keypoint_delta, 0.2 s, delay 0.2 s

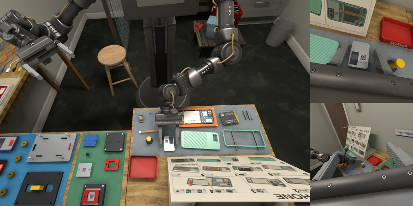R -342 330 359, 79 7 -61, -61 -2 -79, 110. L 20 645 199, 0 58 -82, -100 0 0, 57. Camera 675, -5 85 52, 100 6 0

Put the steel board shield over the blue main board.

R500500500500500500500500501 L500510501513500500485500500
